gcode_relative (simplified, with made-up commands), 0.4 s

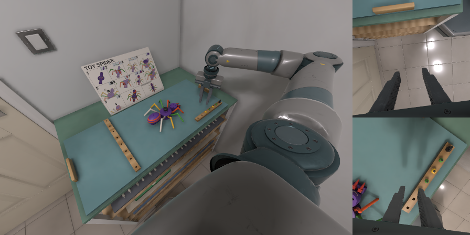R 440 -524 899, 1 0 -100, -90 -43 -1, 30. L 510 363 928, 0 -1 -100, -100 -6 0, 50. Base. Head -39 49. Camera 114 -50 1388, 51 -41 -76, -63 -78 0

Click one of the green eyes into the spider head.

T1 G91 G1 X-19.5 Y-19.3 Z-18.7 A0.0 B0.5 C3.4 S29.7
